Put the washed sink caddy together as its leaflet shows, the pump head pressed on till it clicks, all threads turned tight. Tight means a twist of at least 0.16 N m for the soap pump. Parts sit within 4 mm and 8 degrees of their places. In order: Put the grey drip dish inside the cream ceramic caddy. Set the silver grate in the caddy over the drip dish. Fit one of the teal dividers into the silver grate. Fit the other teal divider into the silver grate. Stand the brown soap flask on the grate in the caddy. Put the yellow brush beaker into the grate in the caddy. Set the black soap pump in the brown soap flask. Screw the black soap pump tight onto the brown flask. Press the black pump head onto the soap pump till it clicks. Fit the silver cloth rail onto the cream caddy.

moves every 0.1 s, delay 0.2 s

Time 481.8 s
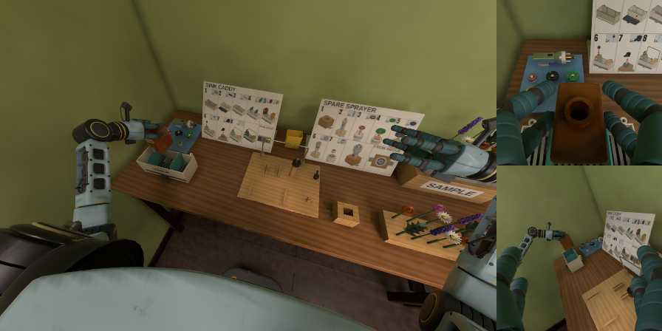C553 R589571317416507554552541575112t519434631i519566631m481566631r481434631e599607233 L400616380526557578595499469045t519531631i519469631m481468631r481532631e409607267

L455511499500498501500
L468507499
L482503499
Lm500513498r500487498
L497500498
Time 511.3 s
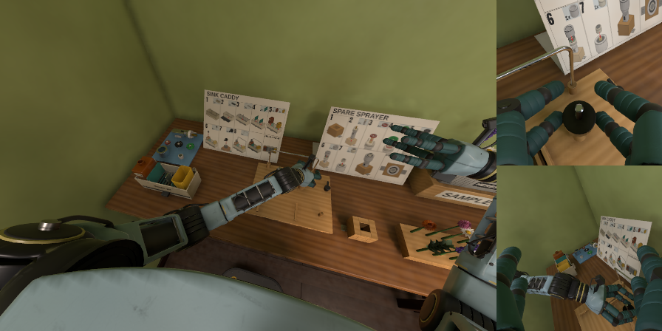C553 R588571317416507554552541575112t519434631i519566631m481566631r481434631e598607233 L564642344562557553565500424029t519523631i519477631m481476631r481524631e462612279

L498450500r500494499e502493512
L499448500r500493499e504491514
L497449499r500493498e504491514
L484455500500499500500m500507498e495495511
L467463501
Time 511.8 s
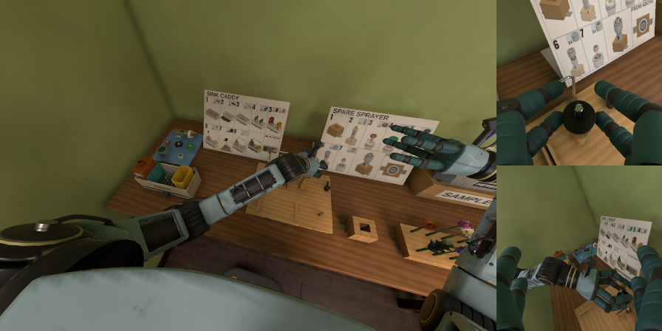C553 R588571317416507554552541575112t519434631i519566631m481566631r481434631e598607233 L564622344562557553565500424029t519523631i519477631m481476632r481524632e462610283

L449472503500498500500r500493498
L436480504
L429484504500498500500m500508498e448506498
L427485504500498500500r500492498
L426486504500498500500
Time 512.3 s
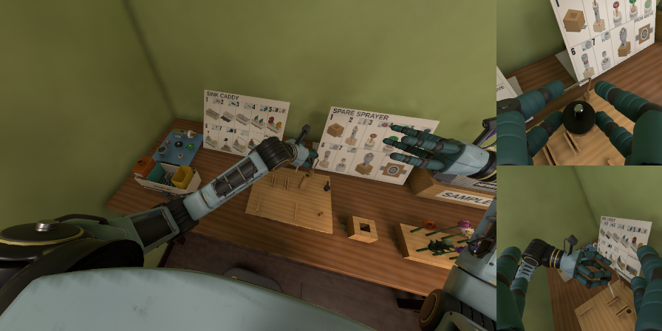C553 R588571317416507554552541575112t519434631i519566631m481566631r481434631e598607233 L545611345561557554566500425029t519523631i519477631m481476631r481524631e449611284

L426487504500498500500
L425488505500498500500m500509498
L425490504500498501500e441490487
L425492505500497501500r500491498e440486484
L424495505
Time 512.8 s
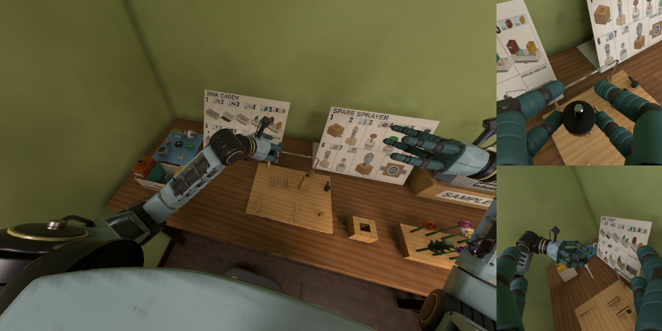C553 R588571317416507554552541575112t519434631i519566631m481566631r481434631e599607233 L516606347560557556568500427029t519523631i519477631m481476631r481524631e426611280

L424497505500497500500
L424498504m500510498
L425499504500498501500m500510497
L425499504500498501500
L425499504500498501500r500490497
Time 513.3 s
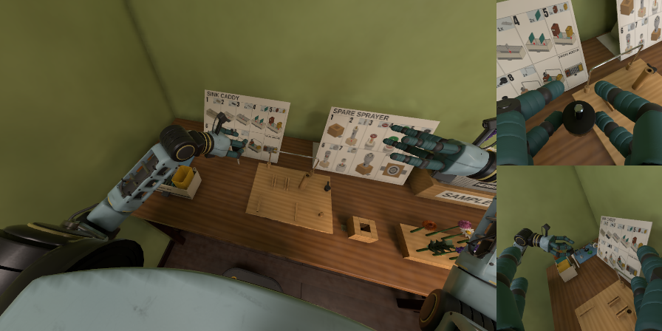C553 R589571317416507554552541575112t519434631i519566631m481566631r481434631e599607233 L490605349559557557570499429029t519523631i519477631m481476631r481524631e407605272

L425499505501497500500
L425499505
L424499505501497501500m500510497
L423500505500497501500
L423501505500497501500r500489497
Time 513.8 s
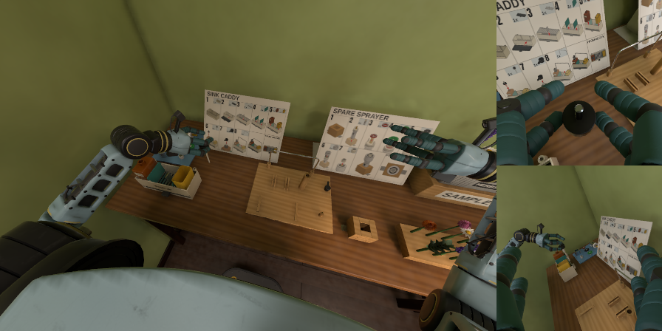C553 R589571317416507554552541575112t519434631i519566631m481566631r481434631e599607233 L457605351557557559572500431029t519523631i519477631m481477631r481523631e392595254

L423501505500497500500m500511497
L424502505500497500500
L424502504500497500500
L424502504500497501500
L423502504500497501500
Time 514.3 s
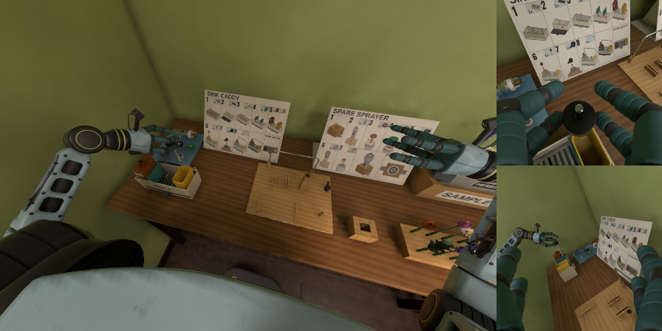C553 R589571317416507554552541575112t519434631i519566631m481566631r481434631e599607233 L428605354555557561574500433029t519523631i519477631m481477631r481523631e391594247

L424502504500497501500r500488497
L430502504500497500500
L438502503m500512497
L452501502
L465501501500498501500
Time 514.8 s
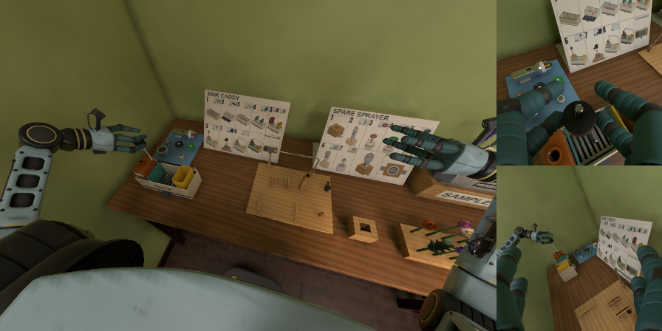C553 R589571317416507554552541575112t519434631i519566631m481566631r481434631e599607233 L399606356554557562576499435029t519523631i519477631m481477631r481523631e390592250

L479501500
hold
Lr500487496
L499499499
hold
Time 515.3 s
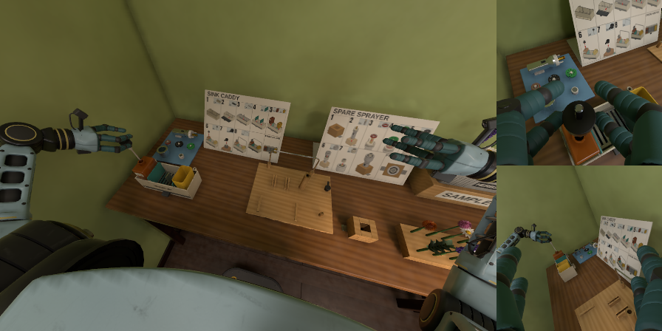C553 R589571317416507554552541575112t519434631i519566631m481566631r481434631e599607233 L390607356552558563577500436029t519523631i519477631m481477631r481523631e389591252

Lm500513496
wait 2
L501499498
L502499498
Lm500514496r500487496
hold
Lr500486496
hold
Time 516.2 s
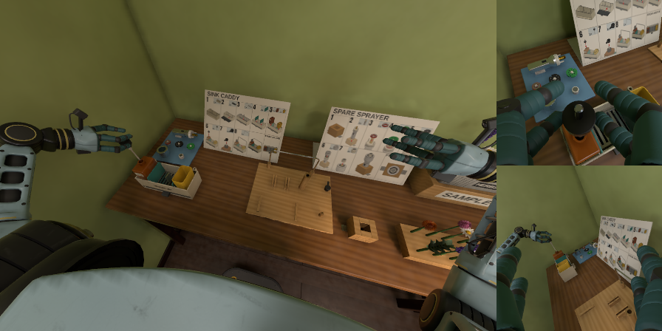C553 R589571317416507554552541575112t519434631i519566631m481566631r481434631e599607233 L390607356552558563577500436029t519523631i519477631m481477631r481523631e389591252

hold
L500508498e500500497
L500518498
L500529498m500515496
L500537498
L500543498501499500500
L501546498
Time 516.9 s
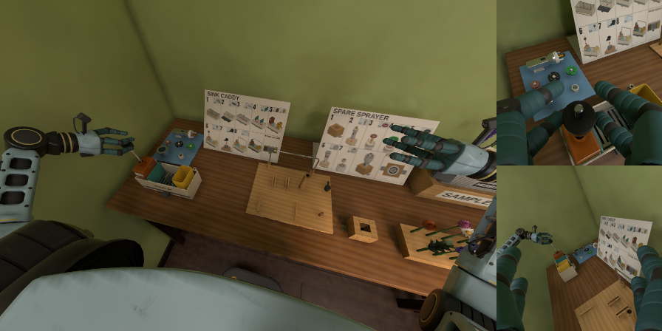C553 R589571317416507554552541575112t519434631i519566631m481566631r481434631e599607233 L390613356552558563577500436029t519523631i519477631m481477631r481523631e390593251

L501541498
L501534498r500485496
L500526498
L500520499
L500513499m500516495
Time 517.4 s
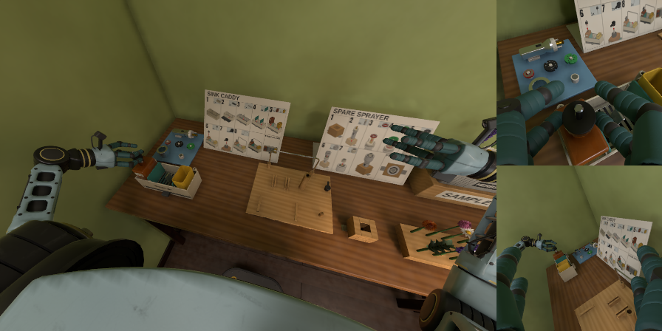C553 R589571317416507554552541575112t519434631i519566631m481566631r481434631e599607233 L390629356552557564577500437029t519523631i519477631m481477631r481523631e394597251

hold
hold
hold
Lt500506500i500494500m500510496r500491497
Lt500508500i500492500m500506497r500495497
Lm500504497r500496497
